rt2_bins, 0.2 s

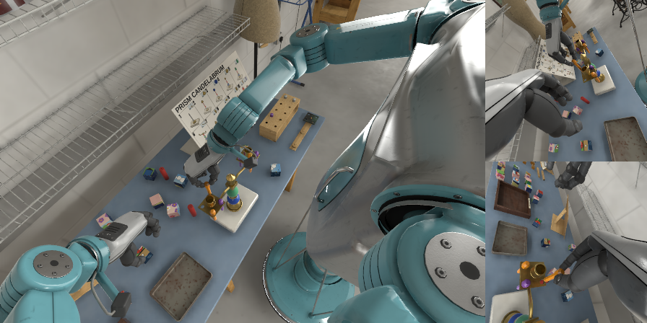R 409 135 303, -1 -1 -100, 66 75 -1, 4, tips 15 33 124, 16 58 126, 7 45 63. L 401 340 363, 0 0 -100, -33 94 0, 40, tips 15 -19 124, 24 -74 126, 6 -74 125. Base. Camera 145 347 875, 31 -46 -83, -85 -52 -3

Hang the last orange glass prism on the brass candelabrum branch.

0 128 128 114 128 128 128 255 128 128 128 128 128 128 128 128 128 128 128 128 128 128 128 149 128 128 128 128 128 128 128 128 128 128 128 128
